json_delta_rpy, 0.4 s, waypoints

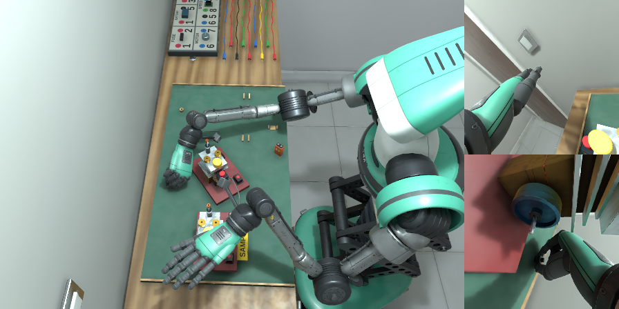R 708 -6 24, 65 17 -74, -26 97 0, 5, tips 14 32 124, 17 60 125, 7 44 66, -10 40 59, -21 40 53. L 585 316 181, 36 30 -88, -67 -57 -47, 29, tips 55 -104 74, 26 -143 97, 4 -153 102, -18 -145 97, -40 -122 85. Base. Camera 485 662 1157, 2 -57 -82, -100 -3 0

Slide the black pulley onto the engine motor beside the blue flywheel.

{"right": {"position": {"x": -9.7, "y": -10.3, "z": 30.0}, "rotation": {"roll": -1.2, "pitch": 4.0, "yaw": -3.5}, "grip": 0.00, "thumb": {"thumb_x": 4.0, "thumb_y": 17.0, "thumb_z": -5.0}, "index": {"index_x": 1.9, "index_y": -15.4, "index_z": -5.8}, "middle": {"middle_x": 0.0, "middle_y": 0.0, "middle_z": -3.0}, "ring": {"ring_x": -0.1, "ring_y": 0.8, "ring_z": -1.4}, "little": {"little_x": 0.0, "little_y": 1.0, "little_z": -2.0}}, "left": {"position": {"x": -0.7, "y": -0.2, "z": -0.9}, "rotation": {"roll": 0.2, "pitch": -0.5, "yaw": 0.1}, "grip": 0.31, "thumb": {"thumb_x": 0.0, "thumb_y": 0.0, "thumb_z": -0.1}, "middle": {"middle_x": 0.2, "middle_y": 0.2, "middle_z": 0.2}}, "base": {"forward": 0.0, "left": -0.3, "turn_left": 0.0}}
